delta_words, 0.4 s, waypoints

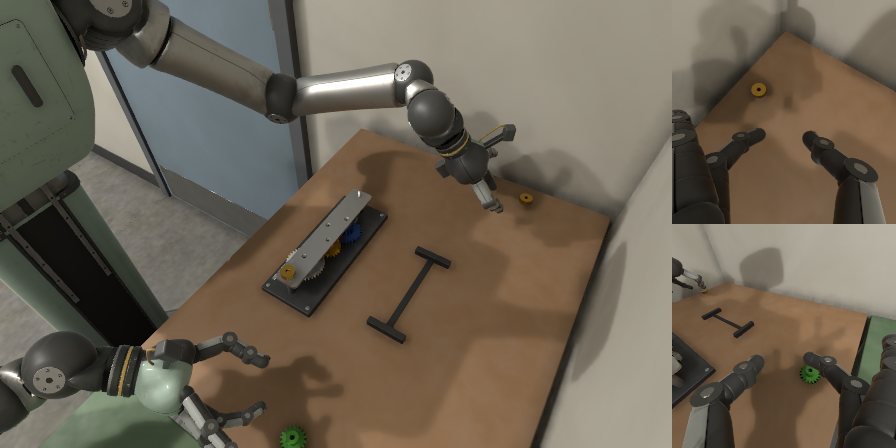R -134 569 225, 92 39 4, 4 0 -100, 44, tips 0 -32 145, 23 102 129, 0 30 147, -23 102 129. L 280 609 604, 61 79 -4, -6 -1 -100, 42, tips 0 31 145, 23 -101 131, 0 -29 146, -23 -103 129. Base. Camera 1527, -4 75 66, 100 5 0

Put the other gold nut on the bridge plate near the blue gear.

R right 0 open 1t500500500m500500500r500500500 L right 75 down 19 away 29 ccw 29 open 1i500499499r500500501 B500500500
